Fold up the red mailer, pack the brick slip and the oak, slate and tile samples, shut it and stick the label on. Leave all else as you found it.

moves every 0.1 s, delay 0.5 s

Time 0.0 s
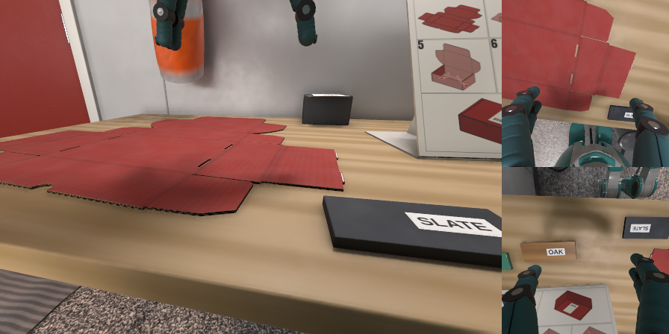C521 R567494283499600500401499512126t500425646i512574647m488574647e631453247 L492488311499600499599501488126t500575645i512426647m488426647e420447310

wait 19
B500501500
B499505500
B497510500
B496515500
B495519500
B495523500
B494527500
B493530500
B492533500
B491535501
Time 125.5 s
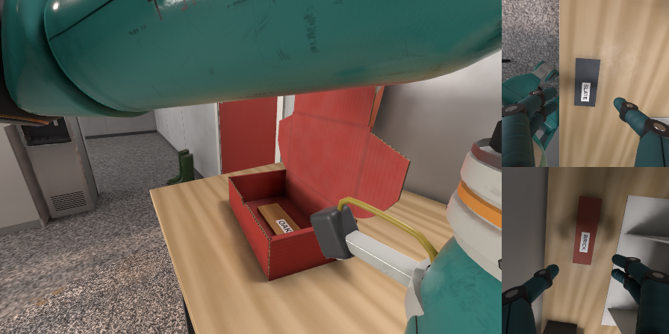C521 R669548242499600499426499433078t500452645i512547647m488547646e631446193 L519550256499600500584501555083t500551646i512451647m488451647e452497289

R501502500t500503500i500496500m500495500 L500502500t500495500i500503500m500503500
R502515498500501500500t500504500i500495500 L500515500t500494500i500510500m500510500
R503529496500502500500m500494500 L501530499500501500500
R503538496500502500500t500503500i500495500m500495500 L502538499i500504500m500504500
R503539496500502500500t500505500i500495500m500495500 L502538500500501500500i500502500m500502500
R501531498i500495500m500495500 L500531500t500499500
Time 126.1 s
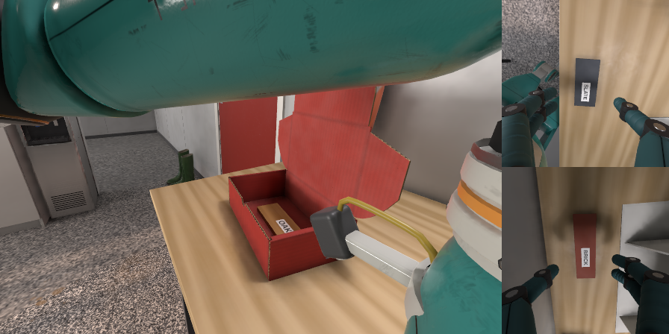C521 R673550237499600500419499442078t500452645i512547647m488547646e631448193 L519550256499600500584501555083t500551646i512451647m488451647e453497289

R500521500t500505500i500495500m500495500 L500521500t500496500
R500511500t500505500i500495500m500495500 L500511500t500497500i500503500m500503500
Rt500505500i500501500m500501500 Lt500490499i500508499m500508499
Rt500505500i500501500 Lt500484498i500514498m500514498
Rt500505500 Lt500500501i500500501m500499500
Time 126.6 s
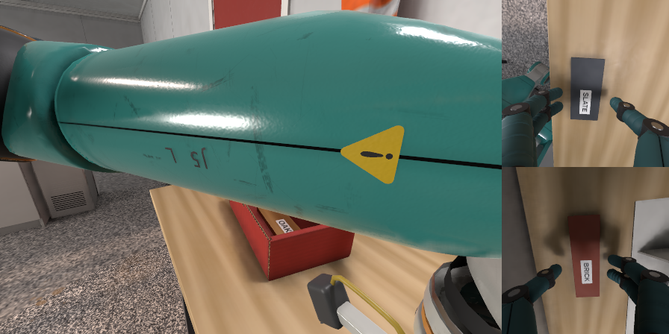C521 R674564236499600500417499444067t500456645i512541647m488540646e634457198 L519563256499600499584501554069t500545646i512459647m488459647e452504287

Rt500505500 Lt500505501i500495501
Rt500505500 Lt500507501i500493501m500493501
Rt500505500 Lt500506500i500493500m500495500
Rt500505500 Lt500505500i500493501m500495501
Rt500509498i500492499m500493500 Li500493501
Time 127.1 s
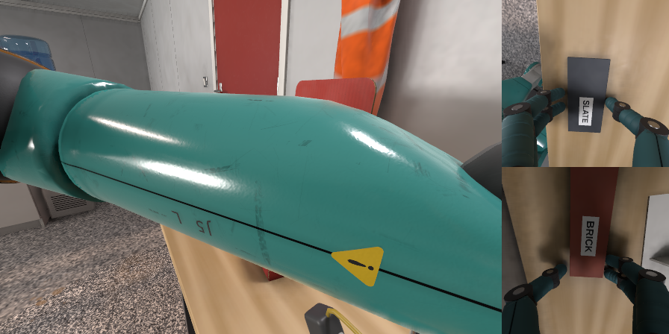C521 R675571235499600500417499445055t500464645i512536647m488535646e635461199 L519570256498600499584502554059t500538645i512462646m488463646e452507285

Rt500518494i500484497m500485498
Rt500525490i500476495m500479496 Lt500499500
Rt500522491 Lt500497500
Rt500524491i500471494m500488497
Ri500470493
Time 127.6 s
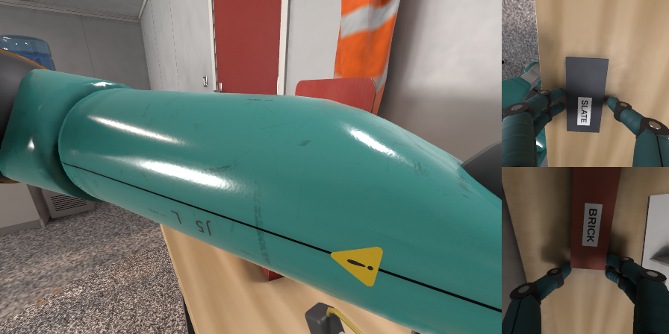C521 R675571235499600500417499445049t500471646i512537647m488537646e635461199 L520570256499600499584501554063t500542646i512462646m488461646e452507285

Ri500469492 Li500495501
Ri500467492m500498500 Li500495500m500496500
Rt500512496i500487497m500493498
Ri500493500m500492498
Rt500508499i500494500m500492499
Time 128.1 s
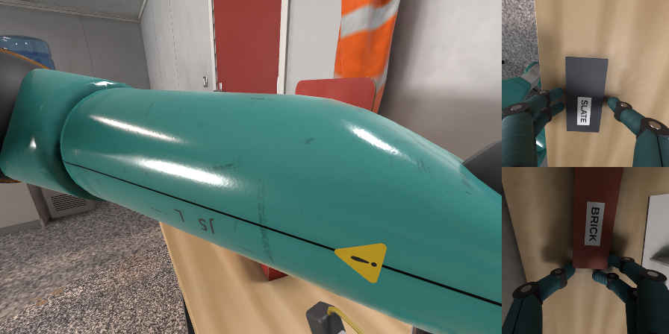C521 R675571235499600499417499444033t500477644i512538647m488516642e635461199 L520570256499600499584502554063t500541646i512461647m488461647e452507285

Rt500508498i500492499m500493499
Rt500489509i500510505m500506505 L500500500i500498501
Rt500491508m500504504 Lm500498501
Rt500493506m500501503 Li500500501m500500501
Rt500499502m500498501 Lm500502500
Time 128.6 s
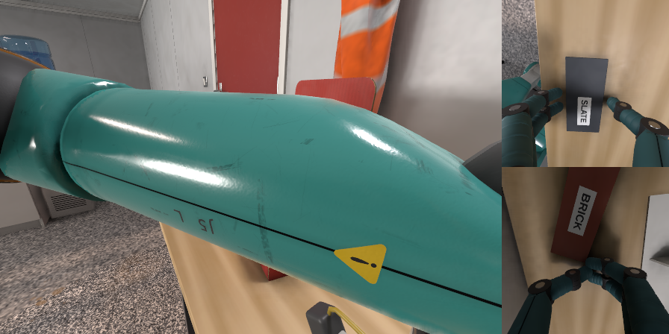C521 R674571235499600500417499445000t500501636i512508641m488509641e635460199 L520570256499600499584501554065t500541646i512459646m488459646e452507285

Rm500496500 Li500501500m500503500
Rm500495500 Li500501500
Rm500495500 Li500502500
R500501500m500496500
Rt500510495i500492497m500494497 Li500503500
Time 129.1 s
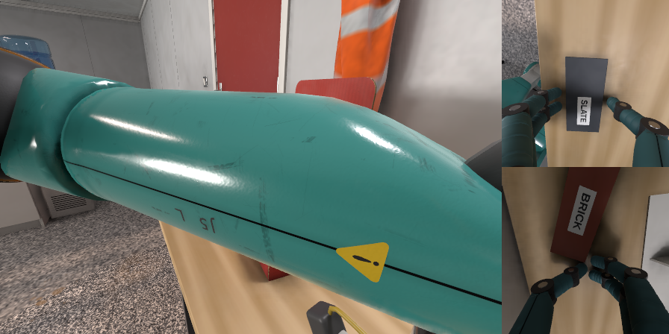C521 R675571235499600500417499445003t500494645i512516646m488512646e635460199 L520570256499600499584501554066t500541646i512457647m488458647e452507285

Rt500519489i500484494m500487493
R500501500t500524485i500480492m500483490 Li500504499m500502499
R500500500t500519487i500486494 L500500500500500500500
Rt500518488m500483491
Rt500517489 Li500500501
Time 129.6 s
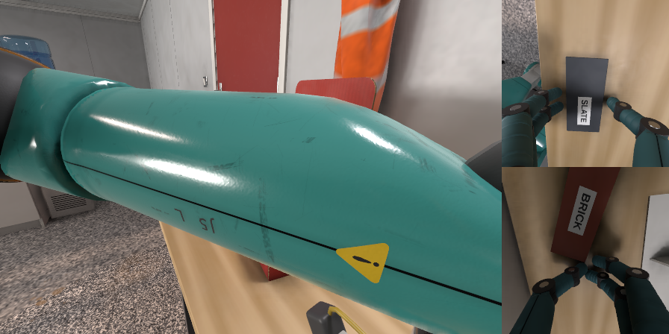C521 R675571235499600500417499445000t500495645i512518647m488506647e635460199 L520570256499600499584502554065t500541646i512458647m488460647e452507285

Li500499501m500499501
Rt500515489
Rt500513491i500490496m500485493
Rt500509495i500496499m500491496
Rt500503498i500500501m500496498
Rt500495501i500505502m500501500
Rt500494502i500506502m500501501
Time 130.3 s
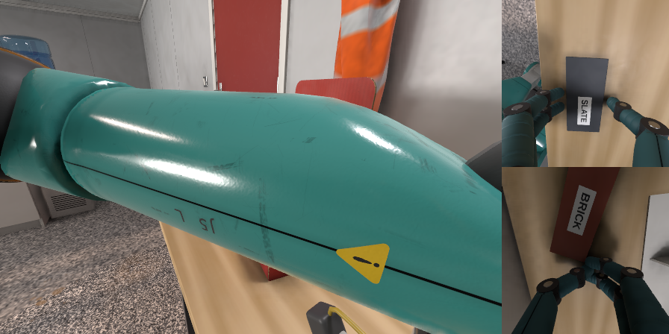C521 R674571235499600500417499445000t500503642i512508644m488504645e635461199 L520570256499600499584502554063t500541646i512461647m488461647e452507285

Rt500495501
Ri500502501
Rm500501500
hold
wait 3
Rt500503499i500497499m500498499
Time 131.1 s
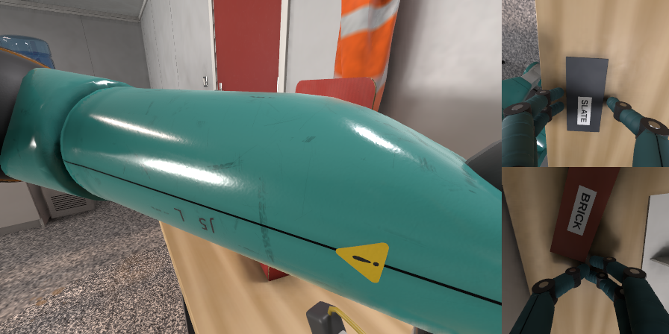C521 R675571235499600500417499445000t500497643i512514646m488505646e635461199 L520570256499600499584502554063t500541646i512461647m488461647e452507285

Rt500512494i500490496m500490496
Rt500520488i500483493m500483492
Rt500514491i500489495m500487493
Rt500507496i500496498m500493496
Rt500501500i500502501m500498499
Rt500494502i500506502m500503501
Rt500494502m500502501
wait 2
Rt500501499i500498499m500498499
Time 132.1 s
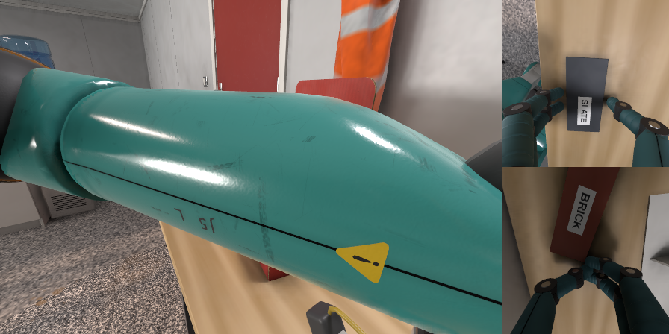C521 R674572235499600500417499445000t500502641i512508644m488505645e635461199 L520570256499600499584502554063t500541646i512461647m488461647e452507285

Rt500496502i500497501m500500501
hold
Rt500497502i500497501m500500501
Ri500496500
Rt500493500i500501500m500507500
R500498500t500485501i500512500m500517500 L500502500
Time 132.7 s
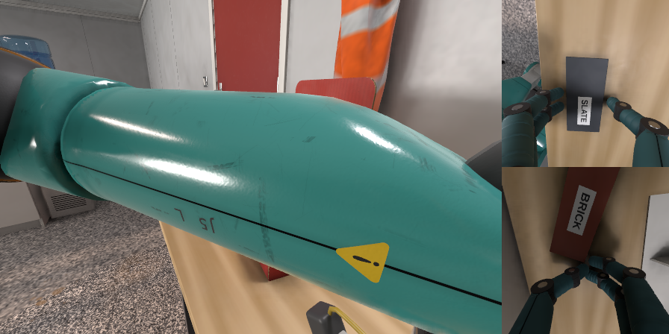C521 R674572235499600500417499445000t500497643i512513646m488506646e635461199 L520570256499600499584502554063t500541646i512461647m488461647e452507285

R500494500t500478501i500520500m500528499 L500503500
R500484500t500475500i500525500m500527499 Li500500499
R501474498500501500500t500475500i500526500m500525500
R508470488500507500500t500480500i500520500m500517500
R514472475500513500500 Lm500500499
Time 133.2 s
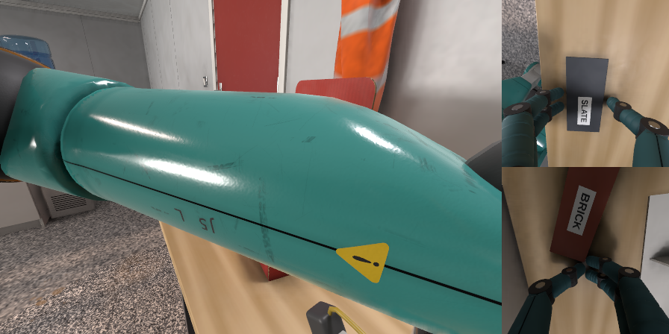C521 R674571235499600500417499445003t500490645i512510646m488509647e635460199 L520570256498600499584502554063t500541646i512461647m488461647e452507285

R520476465500517500500t500495500
R522479461500520500500
R519484467500518500500 Li500500501
R515488476500513500500i500501500
R508494487500507500500 Lm500500501
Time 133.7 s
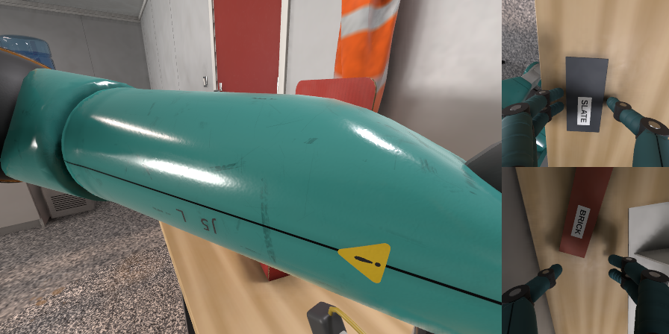C521 R677560232499600500413499451072t500455646i512543647m488544647e633453196 L520570256498600499584502554063t500541646i512461646m488460647e452507285

hold
hold
Lt500501500
R500502500t500503500i500497500m500496500 L500502500t500497500i500503500m500503500
R500514499t500505500i500495500m500495500 L500498500t500495500i500505500m500505500
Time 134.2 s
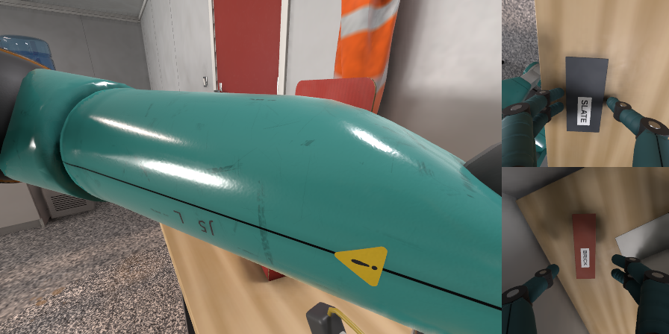C521 R687551215499600500402499479077t500452646i512546647m488546646e631447192 L520570256499600499584501554063t500540646i512461646m488460646e452507285

R501528498m500495500 L500493500
R501537498i500495500m500495500 L500493500t500495500i500505500m500505500
R501539498t500504500i500495500m500495500 Lt500495500i500505500m500505500
R501533499t500504500i500495500m500495500 Lt500495500i500505500m500505500
R501523500500501500500t500505500i500495500m500495500 Lt500495500i500505500m500505500
R500512499t500505500i500495500m500495500 Lt500495500i500505500m500505500
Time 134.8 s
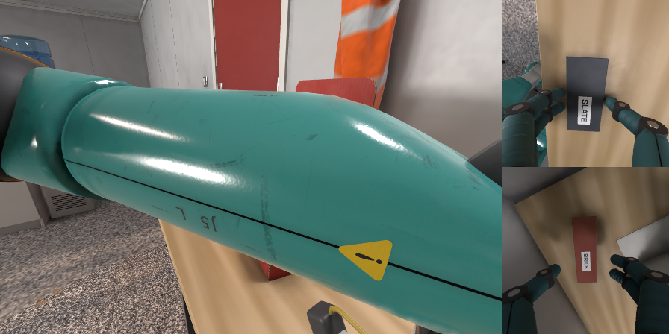C521 R687555214499600500402499480071t500455646i512544647m488543646e631448192 L520569256498600499584502554057t500537646i512464647m488463647e452507285

Rt500505500i500495500m500495500 Lt500495500i500505500m500505500
Rt500505500i500495500m500495500 Lt500495500i500501500m500505500
Rt500505500i500495500m500495500 Lt500495500m500505500
Rt500505500i500495500m500500501 Lt500495500i500499500m500501500
Rt500506500i500495500m500501500 Lt500495499i500504499m500504499
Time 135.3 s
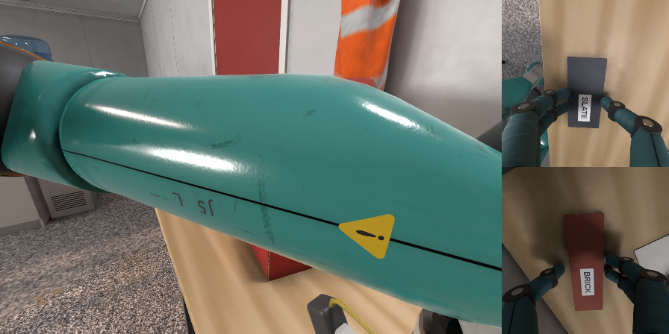C521 R687571214499600500402499480060t500460646i512537647m488537646e635461196 L520568256499600499584502554044t500531646i512470647m488469647e452506286

Rt500500499i500495500 Lt500485495i500512497m500512497
Rt500509498i500493499m500492499 Lt500476490i500520494m500520494
Rt500519494i500485496m500483496 Lt500473488i500523493m500523492
Rt500529490i500478494m500478494
hold
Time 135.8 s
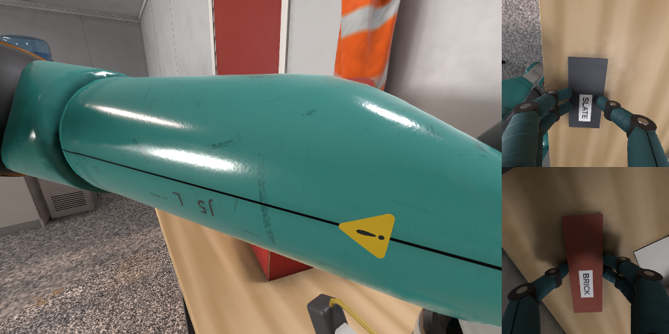C521 R687571213499600500402499480048t500468646i512533647m488533647e635461196 L520568256499600499584502554036t500525646i512472647m488473647e452506286

Ri500478494m500478494
L500500500
R500497501 L500497500
R500492501 L500492500
R500479500 L498480502
R500466499 L493470503
R500454500 L477475511
R499447500 L459487519
R499444500 L450496523
R499444500 L449499524
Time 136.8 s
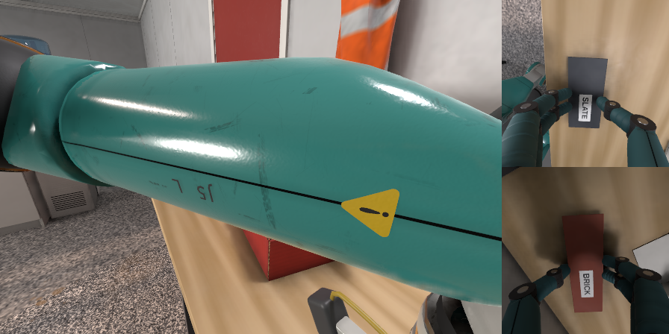C521 R687569214499600500402499480044t500470645i512531646m488531646e634460196 L519565256498600499584502554035t500525646i512473647m488473647e452505286

R499444500e487474487 L449500523
R500443500e486477486 L448499524500500501500
R499443499 L449499524
R499444499 L450500523
R500444500500499500500 L459499519
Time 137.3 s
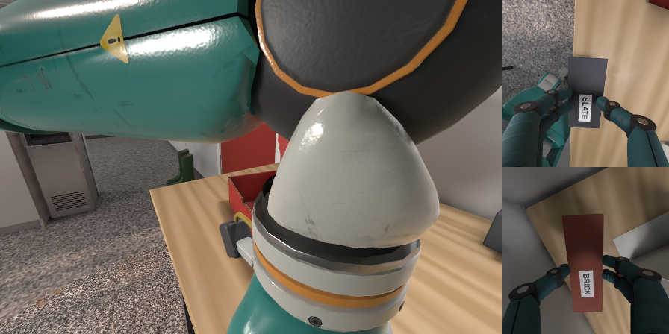C521 R687542213499600500402499480044t500470645i512531646m488531646e630443191 L501557265499600499584501554035t500525646i512473647m488473647e435499290

R500445500 L469500514
R500454500 L483500508500500501500
R500468500
R500484500
R500494500
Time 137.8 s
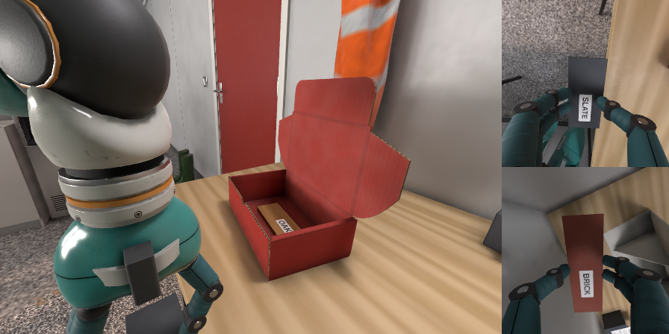C521 R687511213499600500402499480044t500470645i512531646m488531646e622430185 L473556277498600499584502554035t500525646i512473647m488473647e403491285

hold
hold
hold
B500502498
B501505495
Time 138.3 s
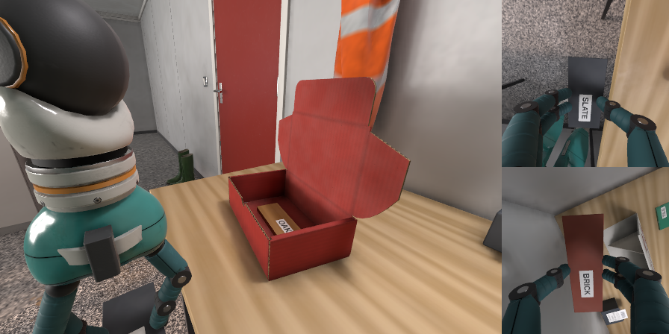C521 R687493213499600500402499480044t500470645i512531646m488531646e618425184 L467556280498600499584502554035t500525646i512473647m488473647e394488281

B503508491
B504512488
B505516484
B506520480
B507523477
B508525475
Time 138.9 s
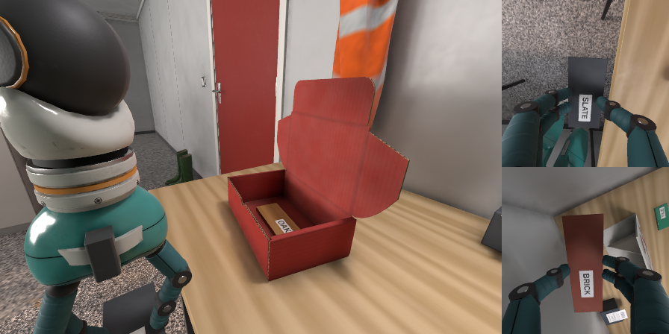C521 R687493213499600500402499480044t500470645i512531646m488531646e618425184 L467556280498600499584502554035t500525646i512473647m488473647e394488281

B509527472
B510529469
B510532466
B511534465
B511536464
